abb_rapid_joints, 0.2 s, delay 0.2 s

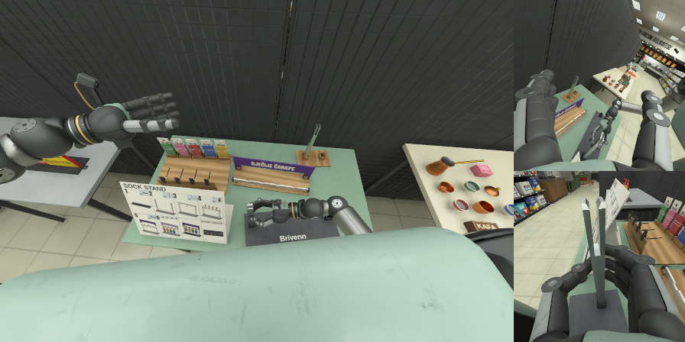R joints -14 24 -12 102 -66 5 90, 326 -11 196, 12 95 -28, 99 -11 3, 11, tips 0 -17 144, 23 12 146, 0 12 146, -23 12 146. L joints -27 132 -18 129 58 28 -156, 454 158 598, 29 -95 -7, -88 -30 38, 126, tips 0 76 145, 23 -74 147, 0 -74 147, -23 -74 147. Torso joints 906. Base. Head -6 59. Camera 119 -6 867, 51 -5 -86, -10 -99 0
T_ROB_R: MoveAbsJ [-14.0,24.3,-12.2,102.4,-65.7,4.7,89.8], vmax, fine, tool0;
T_ROB_R: g_MoveTo 11.3;
T_ROB_R: Set_thumb [0.0,-16.8,143.7];
T_ROB_R: Set_index [23.0,12.2,146.1];
T_ROB_R: Set_middle [0.0,12.2,146.1];
T_ROB_R: Set_ring [-23.0,12.1,146.1];
T_ROB_L: MoveAbsJ [-27.0,132.4,-18.1,129.2,58.4,28.1,-156.0], vmax, fine, tool0;
T_ROB_L: g_MoveTo 126.1;
T_ROB_L: Set_thumb [0.0,75.7,144.9];
T_ROB_L: Set_index [23.0,-74.1,146.5];
T_ROB_L: Set_middle [0.0,-74.1,146.5];
T_ROB_L: Set_ring [-23.0,-74.1,146.5];
Set_torso [906.4];
Set_base [0.0,0.0,0.0];
Set_head [-6.0,59.0];

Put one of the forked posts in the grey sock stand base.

T_ROB_R: MoveAbsJ [-13.5,24.1,-13.0,100.0,-65.4,4.4,88.4], vmax, fine, tool0;
T_ROB_R: g_MoveTo 0.2;
T_ROB_R: Set_thumb [0.0,16.2,124.7];
T_ROB_R: Set_index [23.0,-6.9,137.2];
T_ROB_R: Set_middle [0.0,-6.8,137.2];
T_ROB_R: Set_ring [-23.0,-6.7,137.2];
T_ROB_L: MoveAbsJ [-27.3,132.4,-17.6,128.7,58.3,28.0,-155.5], vmax, fine, tool0;
Set_torso [904.8];
